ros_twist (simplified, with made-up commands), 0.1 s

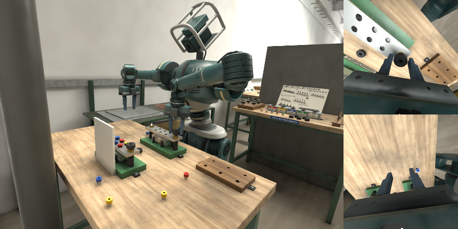R 301 -262 166, 0 1 -100, -100 0 0, 46. L 269 88 118, 0 0 -100, -44 90 0, 41. Base. Camera 854 651 402, -68 -69 -25, -72 69 5

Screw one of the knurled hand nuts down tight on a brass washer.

right_twist: {linear: {x: 0.000, y: 0.000, z: 0.000}, angular: {x: 0.00, y: 0.00, z: 0.00}}
right_gripper: {position: 0.046}
left_twist: {linear: {x: -0.003, y: 0.004, z: 0.000}, angular: {x: 0.00, y: 0.01, z: 1.93}}
left_gripper: {position: 0.041}
cmd_vel: {linear: {x: 0.000, y: 0.000}, angular: {z: 0.00}}
